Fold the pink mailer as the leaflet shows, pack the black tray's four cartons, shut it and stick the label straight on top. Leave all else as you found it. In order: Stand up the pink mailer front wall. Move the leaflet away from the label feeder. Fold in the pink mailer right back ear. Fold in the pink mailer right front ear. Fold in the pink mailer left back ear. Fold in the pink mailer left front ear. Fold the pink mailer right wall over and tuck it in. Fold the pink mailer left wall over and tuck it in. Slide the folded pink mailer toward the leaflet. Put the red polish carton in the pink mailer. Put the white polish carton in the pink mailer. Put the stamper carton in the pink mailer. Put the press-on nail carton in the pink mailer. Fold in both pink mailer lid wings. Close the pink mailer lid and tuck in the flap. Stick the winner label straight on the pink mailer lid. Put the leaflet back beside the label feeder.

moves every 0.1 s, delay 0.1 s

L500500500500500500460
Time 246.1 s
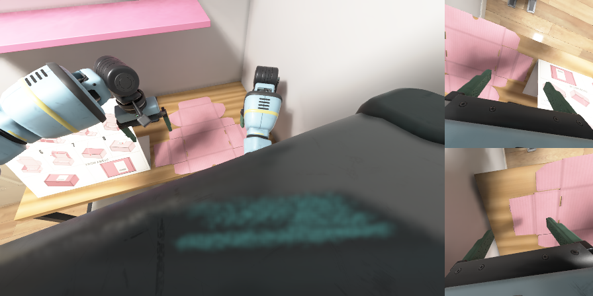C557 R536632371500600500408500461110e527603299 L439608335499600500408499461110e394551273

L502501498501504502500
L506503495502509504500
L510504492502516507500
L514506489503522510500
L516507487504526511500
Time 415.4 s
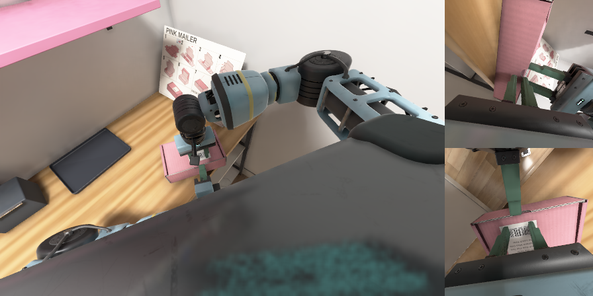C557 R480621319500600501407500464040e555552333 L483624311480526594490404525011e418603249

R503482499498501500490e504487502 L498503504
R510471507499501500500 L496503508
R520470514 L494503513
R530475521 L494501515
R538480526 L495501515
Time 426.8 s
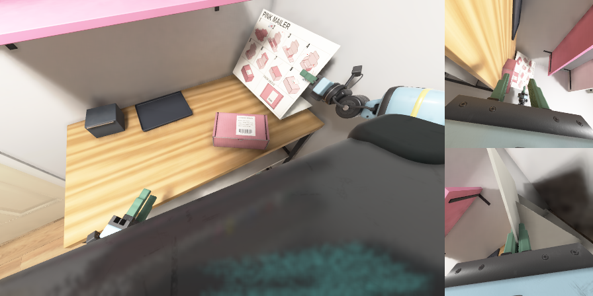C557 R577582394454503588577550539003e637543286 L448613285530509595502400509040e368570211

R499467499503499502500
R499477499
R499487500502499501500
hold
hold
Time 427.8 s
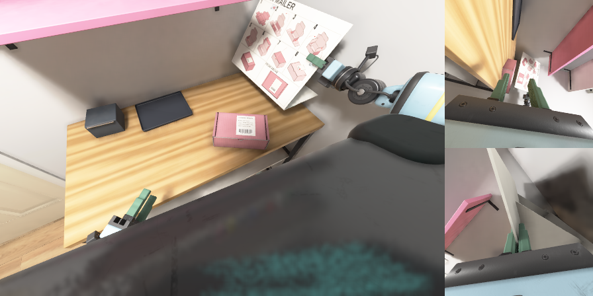C557 R576571393452501588576550541003e639541283 L448613285530509595502400509040e368570211

hold
R496498497502497502500
R492498493502494502500
R487498489502491501500
R484497486502489500500
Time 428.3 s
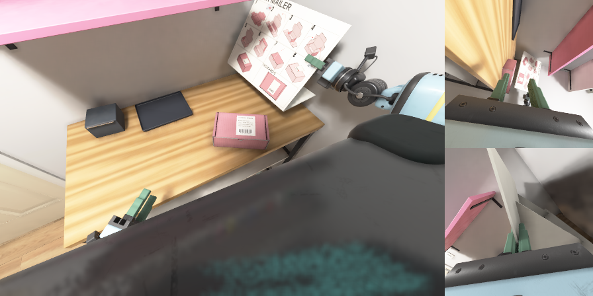C557 R573571390445500583572550548003e639541283 L448613285530509595502400509040e368570211

R481498485502487500500
R479499486501485501500
R477499486501485501500
R476498487502486501500
R475498488502485501500
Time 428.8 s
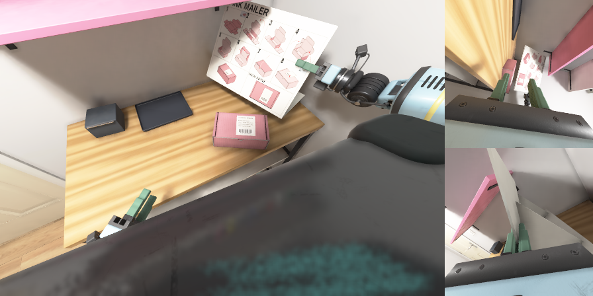C557 R560571382423500564556550566003e638541285 L448613285530509595502400509040e368570211

R475498489501485501500
R475498490501485501500
R474498489501485502500
R473498489501485502500
R474498489501486502500
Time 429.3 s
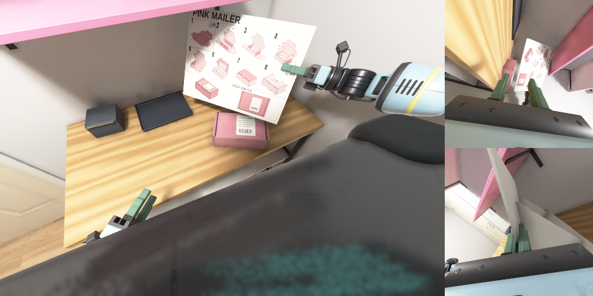C557 R546571376407501538533550580003e634543293 L448613285530509595502400509040e368570211

R473498488501486502500e488501519
R473499487501486502500
R473498487501485502500
R473500486500485502500
R472498486501486502500
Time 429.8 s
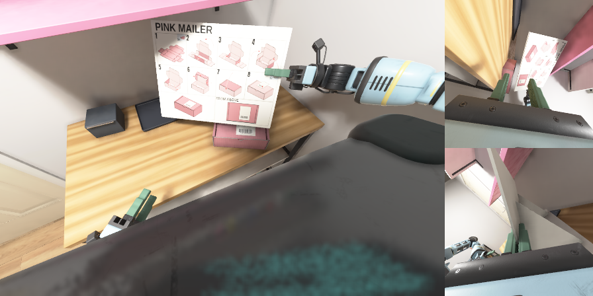C557 R531571369400500509508550586003e626544303 L448613285530509595502400509040e368570211

R472498485501486502500
R472498485500485502500
R470499483500484501500
R467499482500486501500
R463499480499486502500e470491523
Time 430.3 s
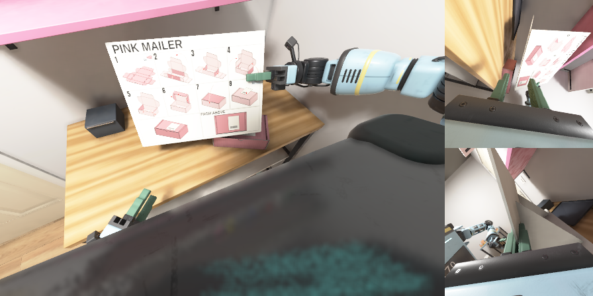C557 R514571360402501479483549585003e614542315 L448613285530509595502400509040e368570211

R460499479499487502500e467488523
R457499479500490501500
R456501479500493501500e471496516
R456500479499494502500e469494515
R456500480499496501500e469497514
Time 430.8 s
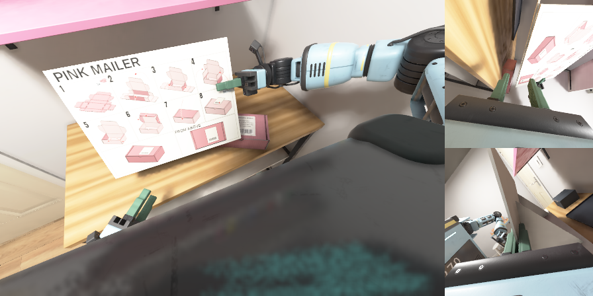C557 R491571348407500462467550580003e596537326 L448613285530509595502400509040e368570211

R456500481499496501500e469502512
R456501481500496501500e468505511
R458504481500496502500e465504510
R464517484499497501500e464508509
R471528488499498501500e467517506
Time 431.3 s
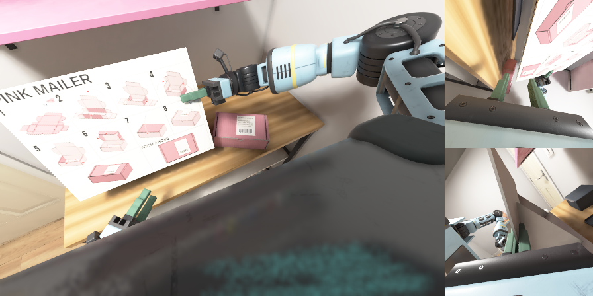C557 R467575338410500456462549578003e578538332 L448613285530509595502400509040e369570211

R481536493499499501500e475525503
R490534497e482525501
R496532498499499501500e489523499
R499524499e492519499
R500518500e495514498
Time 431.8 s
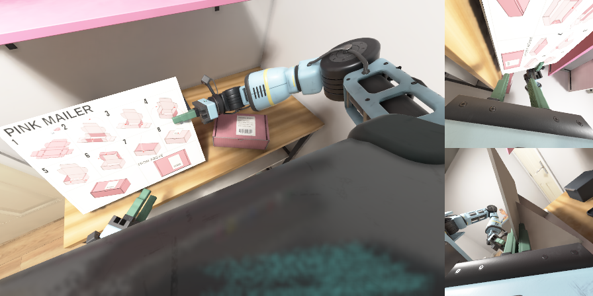C557 R461592336411500454460549577003e568549332 L448612285530509595502400509040e368570211

R501513500e497511498
R500505500e499506499
R500503500e500503499
Re501503499
hold
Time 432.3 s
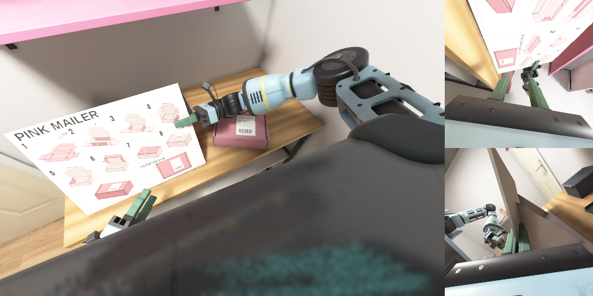C557 R461596336411500454460550577003e567552332 L448613285530509595502400509040e368570211

hold
hold
R500500500
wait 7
R500500500500500501527
R500500500500500500500
hold
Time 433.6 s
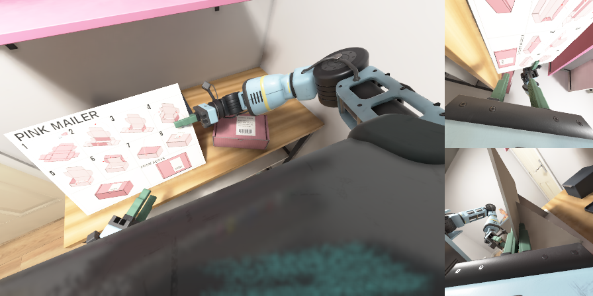C557 R461596336411500454461550577018e567552332 L448613285530509595502400509040e368570211

hold
hold
R506500503
R515501507
R525500512
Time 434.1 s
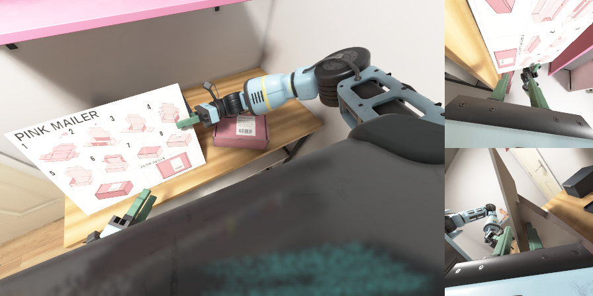C557 R464596338411500455461550577030e569552332 L448613285530509595502400509040e369570211

R532498516
R536495516500501499500
R538492513500503499500
R540486506500506500500
R543482500500509500500
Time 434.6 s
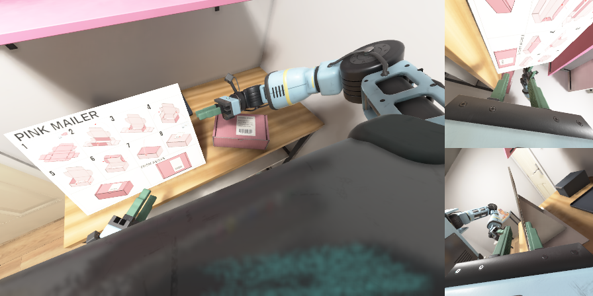C557 R484592344409500459465550579030e585547330 L448613285530509595502400509040e369570211

R544479498500511500500
R544478497500511501500
R537481497500509501500
R527486498500507500500
R516491499500504500500
